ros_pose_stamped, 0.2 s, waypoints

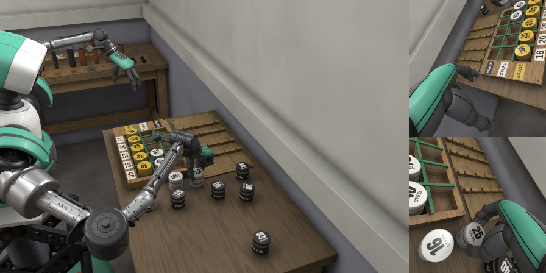R 565 -126 916, 0 0 -100, 70 71 1, 42, tips 15 17 125, 24 73 126, 7 74 126, -10 40 66, -22 40 59. L 426 392 1041, -2 0 -100, -71 70 1, 93, tips 15 7 124, 24 -101 126, 7 -101 125, -10 -40 66, -21 -39 60. Base. Camera 280 -1004 1642, 29 80 -54, 94 -34 -1
right_pose: {position: {x: 0.5652, y: -0.1258, z: 0.9164}, orientation: {x: 0.380, y: 0.925, z: 0.003, w: 0.001}}
right_gripper: {position: 0.0423}
right_thumb: {thumb_x: 0.0151, thumb_y: 0.0165, thumb_z: 0.1248}
right_index: {index_x: 0.0242, index_y: 0.0735, index_z: 0.1255}
right_middle: {middle_x: 0.0066, middle_y: 0.0742, middle_z: 0.1257}
right_ring: {ring_x: -0.0099, ring_y: 0.0400, ring_z: 0.0660}
right_little: {little_x: -0.0215, little_y: 0.0395, little_z: 0.0593}
left_pose: {position: {x: 0.4260, y: 0.3919, z: 1.0405}, orientation: {x: 0.388, y: -0.922, z: -0.002, w: 0.007}}
left_gripper: {position: 0.0933}
left_thumb: {thumb_x: 0.0148, thumb_y: 0.0073, thumb_z: 0.1243}
left_index: {index_x: 0.0241, index_y: -0.1012, index_z: 0.1256}
left_middle: {middle_x: 0.0065, middle_y: -0.1008, middle_z: 0.1255}
left_ring: {ring_x: -0.0097, ring_y: -0.0402, ring_z: 0.0660}
left_little: {little_x: -0.0214, little_y: -0.0387, little_z: 0.0596}
base: {forward: 0.0000, left: 0.0000, turn_left: 0.000}

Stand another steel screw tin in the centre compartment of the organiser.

right_pose: {position: {x: 0.5652, y: -0.1258, z: 0.9264}, orientation: {x: 0.380, y: 0.925, z: 0.001, w: -0.001}}
right_gripper: {position: 0.0246}
right_thumb: {thumb_x: 0.0162, thumb_y: 0.0380, thumb_z: 0.1198}
right_index: {index_x: 0.0227, index_y: 0.0642, index_z: 0.1230}
right_middle: {middle_x: 0.0056, middle_y: 0.0649, middle_z: 0.1221}
right_ring: {ring_x: -0.0099, ring_y: 0.0399, ring_z: 0.0630}
right_little: {little_x: -0.0205, little_y: 0.0395, little_z: 0.0563}
left_pose: {position: {x: 0.4256, y: 0.3923, z: 1.0401}, orientation: {x: 0.384, y: -0.923, z: -0.002, w: 0.004}}
left_gripper: {position: 0.0927}
left_thumb: {thumb_x: 0.0149, thumb_y: 0.0074, thumb_z: 0.1239}
left_index: {index_x: 0.0241, index_y: -0.1011, index_z: 0.1256}
left_middle: {middle_x: 0.0064, middle_y: -0.1013, middle_z: 0.1248}
left_ring: {ring_x: -0.0097, ring_y: -0.0403, ring_z: 0.0657}
left_little: {little_x: -0.0212, little_y: -0.0386, little_z: 0.0597}
base: {forward: -0.0001, left: 0.0002, turn_left: 0.000}
